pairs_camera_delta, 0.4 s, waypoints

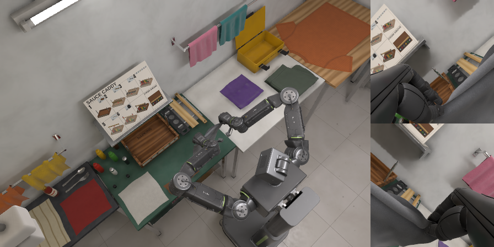R 221 -10 1702, -9 26 96, -64 -76 14, 0, tips 10 34 104, 15 40 105, 2 40 106, -10 38 103, -23 40 91. L 84 98 1664, -8 26 96, 64 76 -15, 0, tips 13 -25 104, 18 -37 104, 3 -37 105, -11 -38 103, -23 -40 92. Base. Camera 1821, -10 -48 -87

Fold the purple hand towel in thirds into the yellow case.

R: position x=+46 y=+52 z=-13 rotation rx=-6.0 ry=+4.7 rz=-1.9 thumb thumb_x=+5 thumb_y=+17 thumb_z=-7 index index_x=+1 index_y=-9 index_z=-4 middle middle_x=+1 middle_y=-6 middle_z=-3 ring ring_x=+0 ring_y=+0 ring_z=+0 little little_x=+0 little_y=+0 little_z=+0 | L: position x=+46 y=+54 z=-11 rotation rx=-6.1 ry=+4.5 rz=-1.7 thumb thumb_x=+1 thumb_y=-14 thumb_z=-4 index index_x=-1 index_y=+6 index_z=-3 middle middle_x=+1 middle_y=+2 middle_z=-2 ring ring_x=+0 ring_y=-1 ring_z=+0 little little_x=+1 little_y=+0 little_z=+0 | base forward=+0 left=+0 turn_left=+0.0
